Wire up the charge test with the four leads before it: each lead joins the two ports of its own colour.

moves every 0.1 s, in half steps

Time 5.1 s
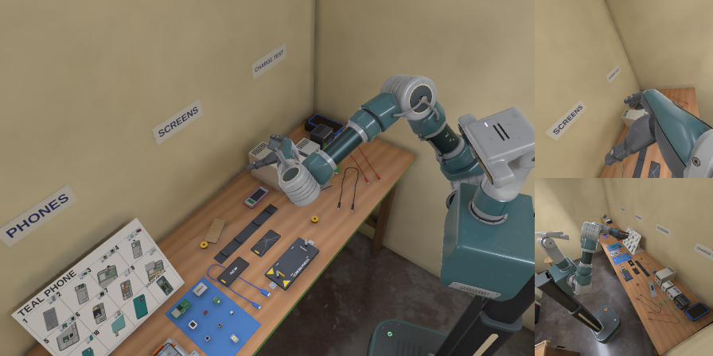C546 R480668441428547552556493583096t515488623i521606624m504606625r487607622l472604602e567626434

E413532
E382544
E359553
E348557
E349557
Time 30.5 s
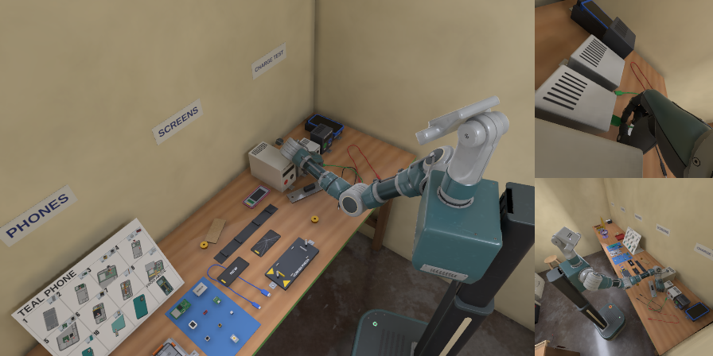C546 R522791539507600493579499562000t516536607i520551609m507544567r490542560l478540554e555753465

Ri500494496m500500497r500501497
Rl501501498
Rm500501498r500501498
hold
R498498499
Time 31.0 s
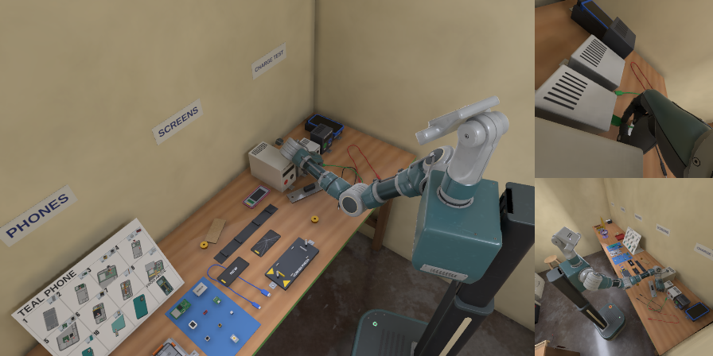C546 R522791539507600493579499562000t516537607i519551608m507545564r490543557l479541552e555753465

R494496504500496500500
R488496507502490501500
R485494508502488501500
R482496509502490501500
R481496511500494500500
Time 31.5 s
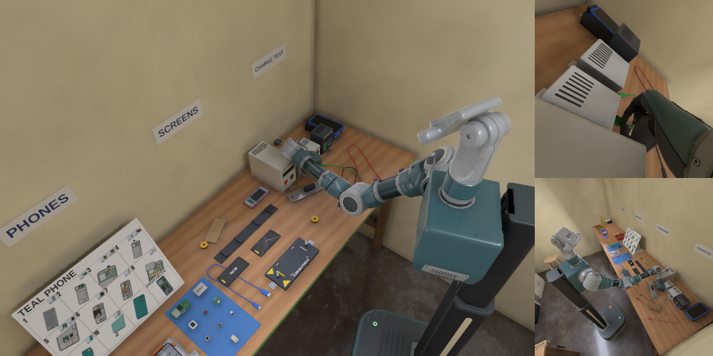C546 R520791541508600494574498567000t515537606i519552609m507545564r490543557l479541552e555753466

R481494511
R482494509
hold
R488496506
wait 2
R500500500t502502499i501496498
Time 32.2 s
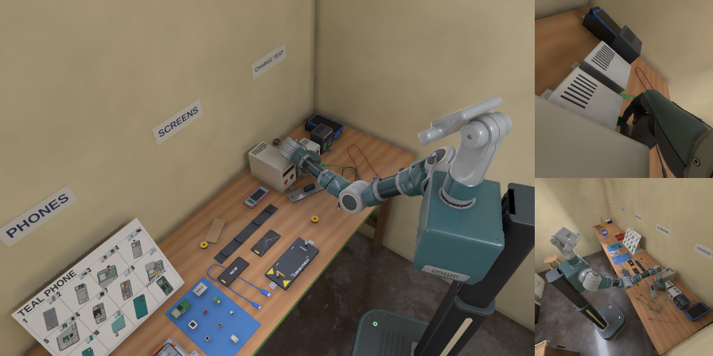C546 R519791541508600494574499567000t515538606i519552610m507545564r490543557l479541552e554752467

R510500494t500499500i500499500
R511502492i500501500
R511498492t499498500i499502500
R525480485500496500500t500497500i500503500
R541462484502490501500t500497500i500503500
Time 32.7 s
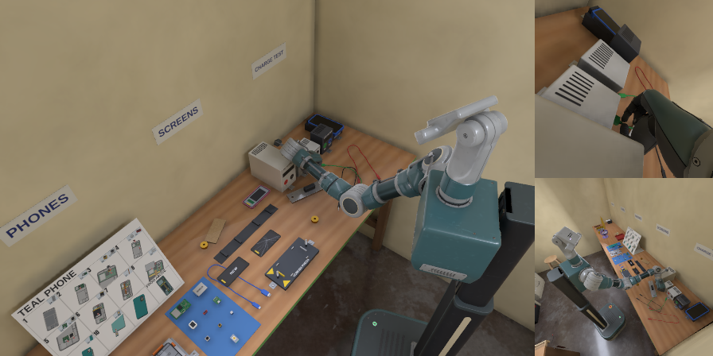C546 R521790540507600494573499568000t515536606i519554609m507545564r490543557l479541552e556755464

R555460495505476504500t501494500i499508499m500500502r500499502l500499503
R565470513507460508500t502499500i500504499m500500506r500497504
R570486529507450512500t502495501i499507499r500499503
R569496537507448512500t501495500i499507499m500500506r500497504l501498503
R564504542507448514500m500499505r500498504l501498503e610538521
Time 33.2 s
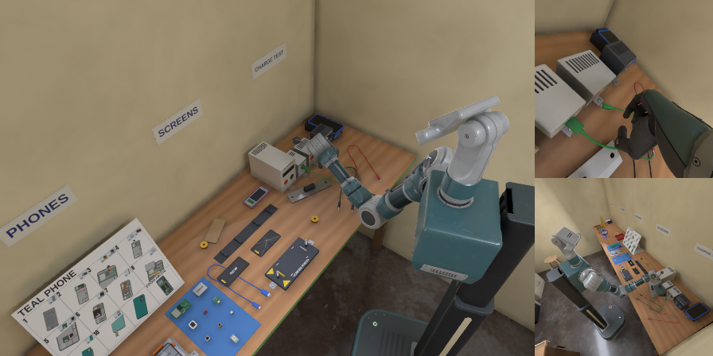C546 R537785544500600500546500589010t517529607i518563608m507545570r490541561l479540555e574767460

R560510542507448514500l501499503e629528537
R554520539505452513500m500499502r500500502l500500502e618518532
R544530534503460512500r500500502e587510517
R524536520501476507500r500501501l500500502
R509534509501490503500m500500501r500501501
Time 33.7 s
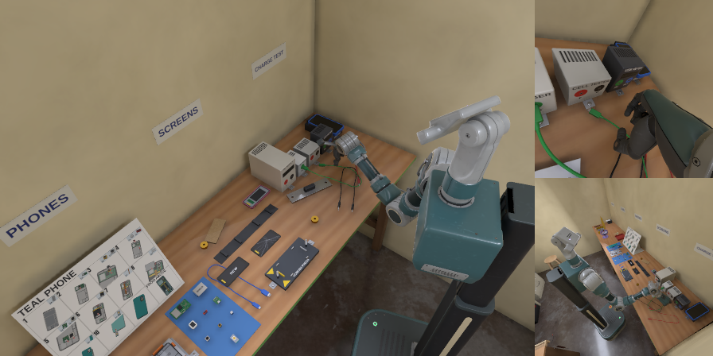C546 R549791554490599501510500599013t517527606i517567608m507544574r490539565l479539559e599772466

R501526503r500501501
R500518500
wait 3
R501498498
hold
hold
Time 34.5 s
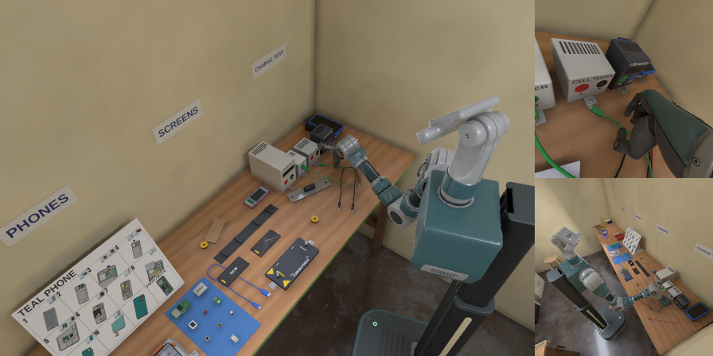C546 R548795555490599501509500600013t517527606i517567608m507544574r490540566l479539560e600772465

R486504502
R470510508500502500500
R463520509500504500500
R465528508
R474534503500502500500
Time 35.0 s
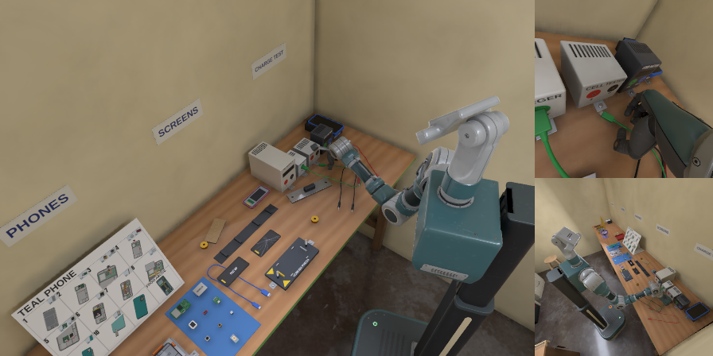C546 R542799557490599501511500599013t517527606i517567608m507544574r490540566l479539560e594771466

R484530501
R494520499502502501500
Rt501500500
hold
Rt501504501i500495501
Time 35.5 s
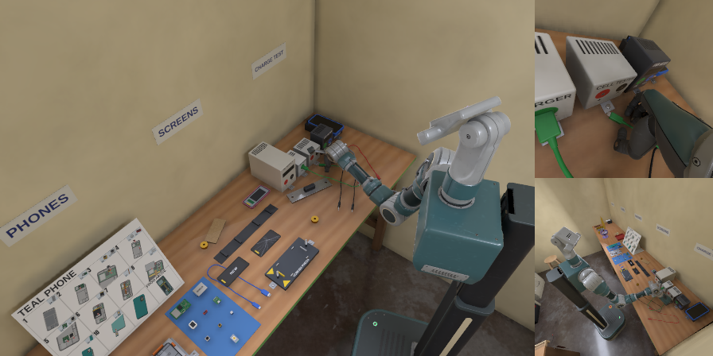C546 R540803557489599502512499599013t517527605i517567607m507544574r490540566l479539560e593770466

hold
hold
Ri501495500
R503508495498500499500t501502500i501495500
Rt501503500i501495500
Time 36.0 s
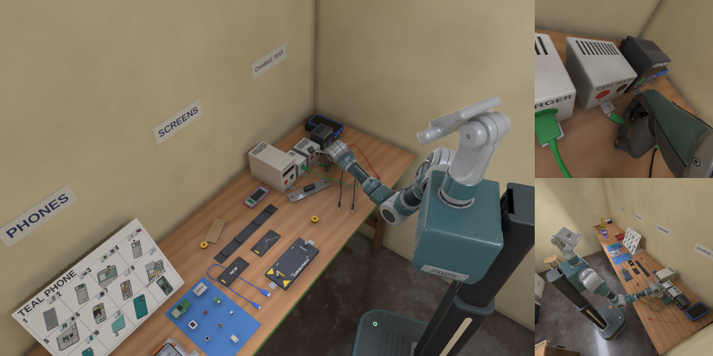C546 R539803557489599502512499599006t517531606i518560607m507544574r490540566l479539560e592770466

Rt500503501i500496501
Rt500503501i500496501
Rt500504501i500496501
Ri500495500
Rt500503500
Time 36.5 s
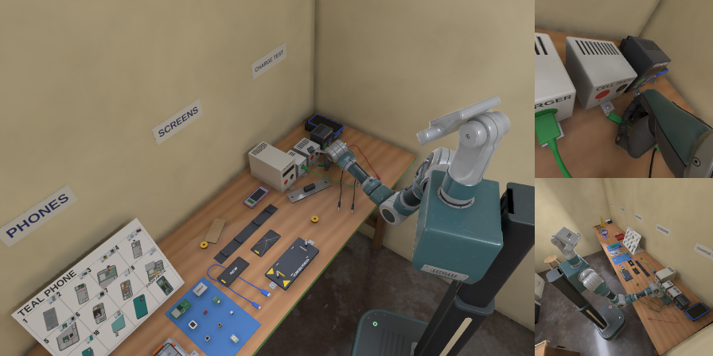C546 R539802557489599502512499599000t518536606i519554608m507544574r490540566l479539560e592770467

Rt500503500i500497500
Rt500502499i500498499m500500499l500500499
Rt500503498i501496498m500500497r500500498l500501498
Rr500500497
Rt500503499m500500497l501501498
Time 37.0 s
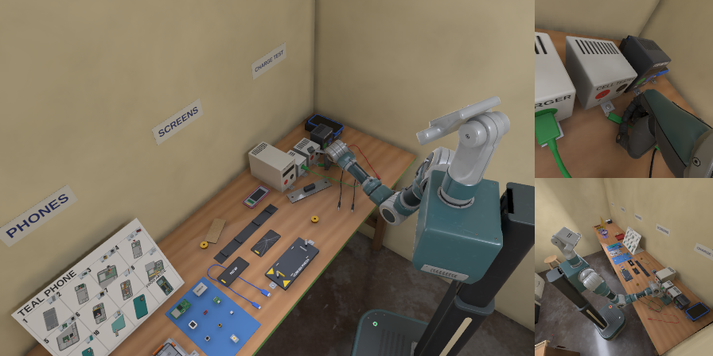C546 R540803557489599502513499599000t518537605i519552607m507544572r490540564l478540558e593771466

Rm500500498r500501498l500500498
hold
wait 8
R502496496
R503484495
R506462496500502500500
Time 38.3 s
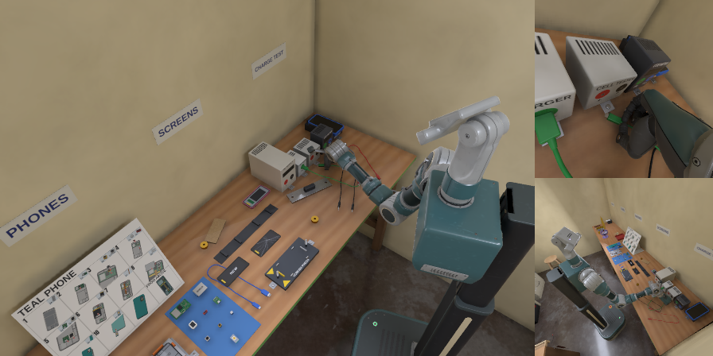C546 R540802557490599501512500599000t518536606i520552607m507544570r490541562l478540556e592771467

R513442495500506500500m500500499r500500499l501500499
R528436493500522500500m500500498r500500498l501501498
R543442489501538498500t500504498i500496498m500500497r500500497
R558458485501550498500t501505498m500500497l500501498
R568474483499552497500i501495498m500500497r499500497l500500498e505500503
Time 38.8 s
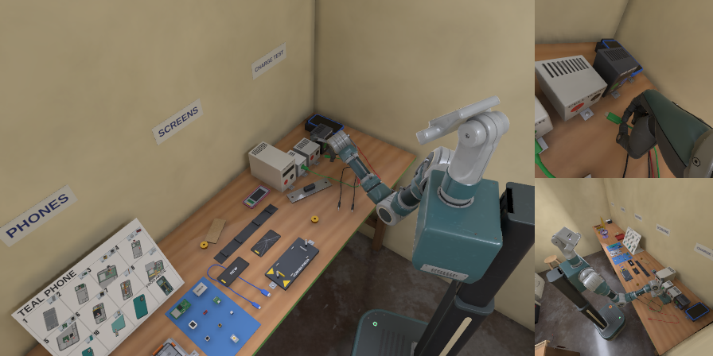C546 R548788556491599504535499594000t517537606i519552607m507544567r490541560l479541554e589770466

R573490486499554497500t501506498i501494497m500500497r499501498l500501498e522500510
R575502491500552496500t501507497m500501498e518500509
R565520498500546496500t501508496i502493495r500501499
R548530505497536496500t501509496i502492495
R520526514498520499500i502491495r500501499
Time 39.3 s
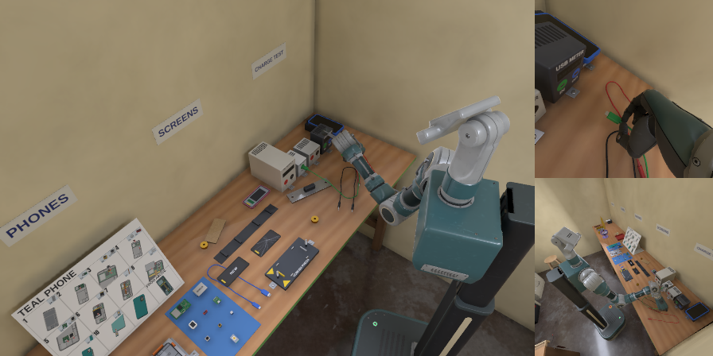C546 R564791555495600507570498571000t518537606i519551608m507545564r490542557l478542552e592770466

R495514520t500506497i501494496m500500499r500501499l500500499e477490511
R486506515t500505498i501495497e475490510
R487502509
hold
R500498500
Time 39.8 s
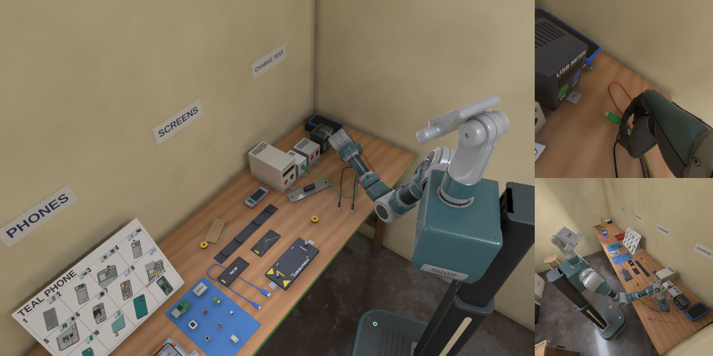C546 R563793558496600506572499569000t517537607i519551608m507545563r490543556l478542551e588769468

hold
hold
hold
R491496509503498499500t501504498
R480496519504496497500i501496497m500500501l501500501
R474494527504494497500r500499501
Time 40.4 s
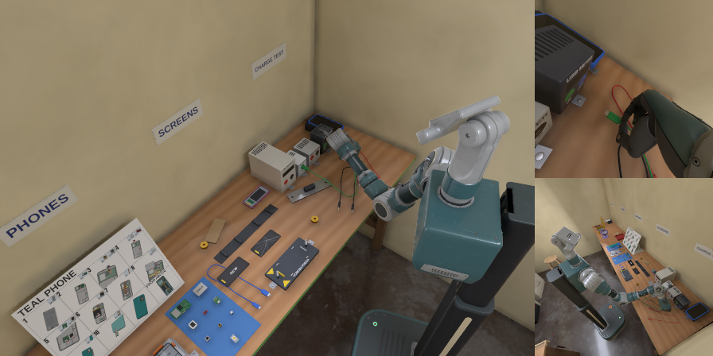C546 R560793561497600508571497570000t518537607i519551608m507545564r490543557l478542551e587768469

R471494528504492497500i501496498m499499502r500499502l501499502
R471492528505492498500t500503499m499499502r500499502
R472494527506492496500i500497498m500500502l500499502
R474494523506492496500m500500502r500500501
R475498519504492497500r500500501
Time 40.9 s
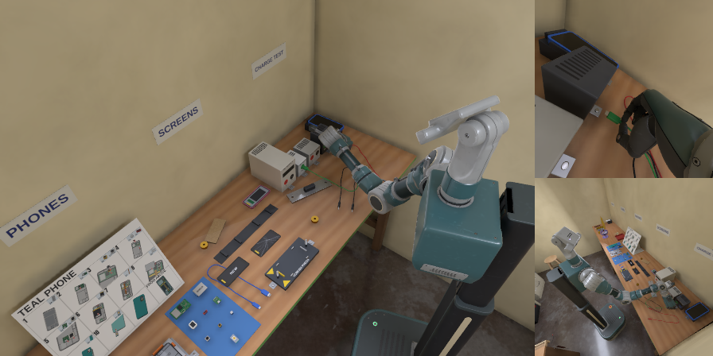C546 R553792569499599511566492575000t517537607i519552608m506544567r490542559l478540554e583764475

R481498513
R489498508503496499500m500500501r500500501
R496496503
R500498500
hold
hold
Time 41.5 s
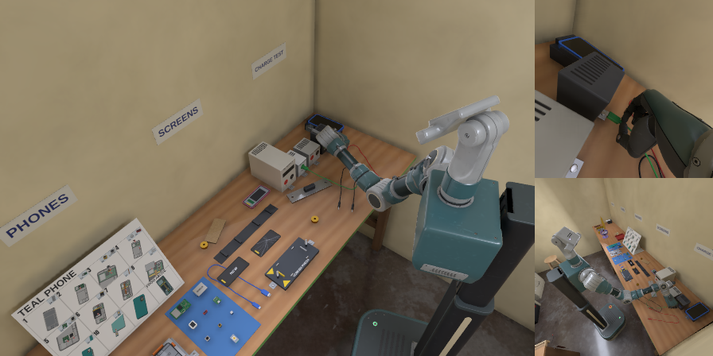C546 R551792571500599513564490576000t517537607i519552608m506544567r490542560l478540554e581763477

hold
R497496501498498499500
R494496504496494498500
R493496506
R494498504
R495498502
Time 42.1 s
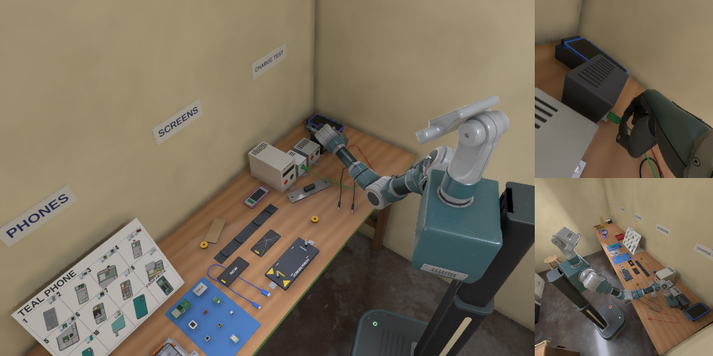C546 R549791572500599511562491578000t517537607i519552608m506544567r490542560l478540554e581762478

R496496500
hold
hold
R498498499t501504498i501496498
Ri501495497m500500499r500500499
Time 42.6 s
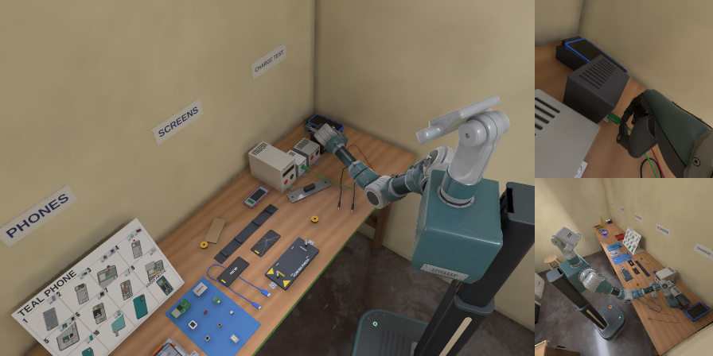C546 R549791572500599511562491578000t517537607i519552608m506544568r490542560l478540554e580761479

Rt501505497m500500498r500500498l500501499
Ri501494497l500501498
Rt501506497m500501498r500501498
Rm500501498r500501498l500501498
Ri501494496m500501498
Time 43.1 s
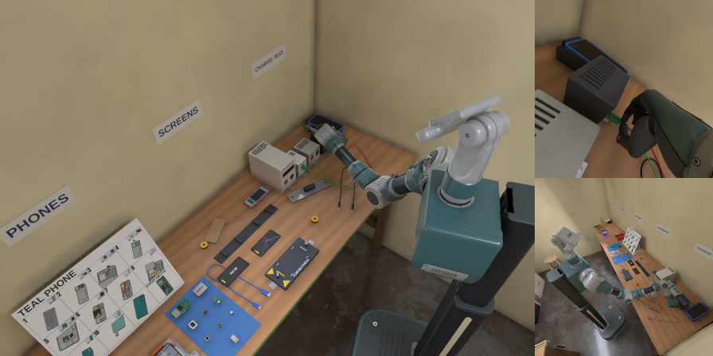C546 R549791573500599511562491578000t517537607i519552609m506545565r490543558l478541552e580761479

Rm500500498r499501498
hold
hold
hold
R493496501500504500500t502508496i502492495m500500501r500500501
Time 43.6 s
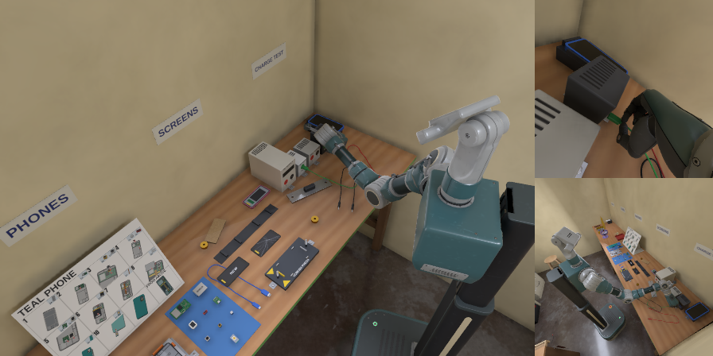C546 R549791573500599511562491578000t517537607i519552609m507545563r489543556l478542551e580761479

R487496505500508500500t502515491i503486490m500500502r500499502l501499501
R483496508500510500500t504522485i505480484r500499501
R483496508500508500500t504523484i505479482m500501500
R480496510m500500499r500501499l500500499
R479498512l500501499
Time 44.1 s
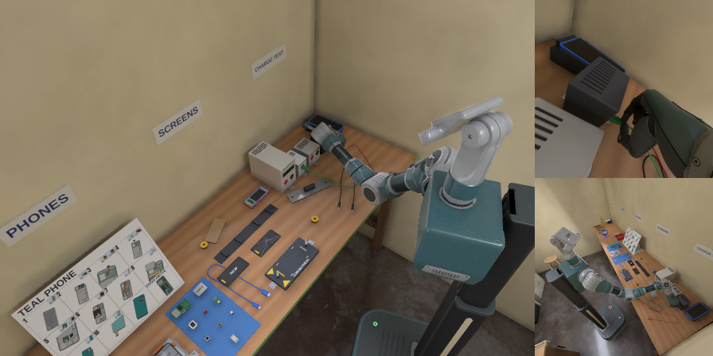C546 R548791573502599510567491573000t515538607i519552609m507545564r490543557l478541552e577758481

R479496512m500500499r500501499
Ri506478481
hold
Rt506523483
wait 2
R486498507
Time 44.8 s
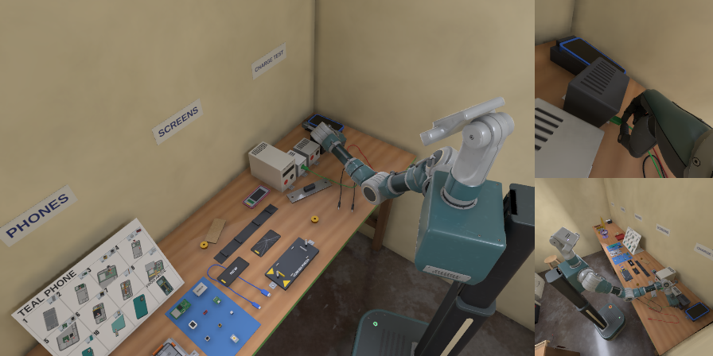C546 R548791573502599510567491573000t515538607i519552609m507545563r490543556l478542551e576758481

R493498501
R503500495
R510500489
R516500485
R519500484500502500500
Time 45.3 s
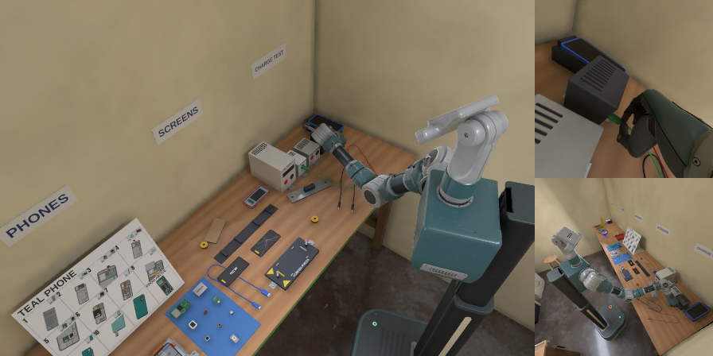C546 R548791572501599511566491574000t517538607i519552609m507545563r490543556l478542551e578761479

Rt504520486i505481484m500500499r500500499
Rt503516490i504484488m500501498r500501498l500501499
Rt503512493i503488491
Rm499500500r500500499
Rt502512493m500499501l501499500
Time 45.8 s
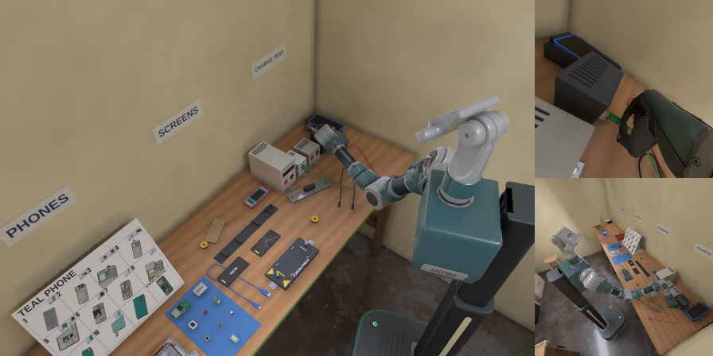C546 R551791571501599511567491574000t517538607i519552609m506546561r490544555l478543550e579762478

R502498496
hold
hold
hold
hold
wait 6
